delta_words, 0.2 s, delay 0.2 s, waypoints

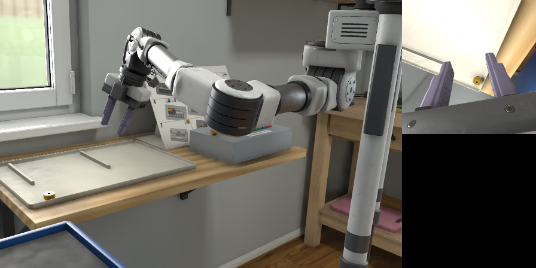R -216 245 1038, -36 93 3, 86 35 -36, 42. Base. Camera 407, 1 24 97, 100 -4 0

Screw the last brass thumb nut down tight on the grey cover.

R left 74 down 47 near 78 tipaway 9 ccw 38 tipright 10 B501500500
